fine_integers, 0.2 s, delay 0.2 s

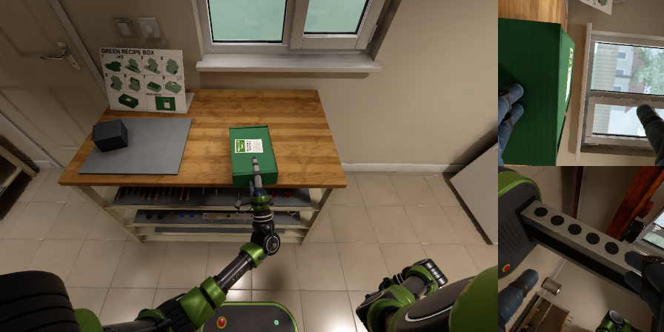R 148 -429 660, -68 68 -26, -51 -19 84, 92, tips 0 -55 145, 12 54 147, -12 54 147. L 565 -20 930, 99 15 0, 0 -1 100, 122, tips 0 70 146, 12 -68 146, -12 -70 146. Base. Head 0 52. Camera 107 -2 1558, 62 0 -79, 0 -100 0
14753,-42907,66013,14496,-18833,-17971,9211,0,-5500,14544,1152,5406,14670,-1152,5435,14680,56471,-1995,92955,11401,13217,13275,12172,0,6957,14565,1152,-6850,14644,-1152,-7000,14641,0,0,0,-1,9061

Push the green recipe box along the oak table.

14757,-42900,66010,14481,-18829,-17973,9226,0,-5483,14535,1151,5441,14666,-1152,5462,14669,62526,-1021,92935,11382,13199,13292,12060,0,7044,14569,1151,-6790,14687,-1151,-6800,14741,7,1,0,1,9061
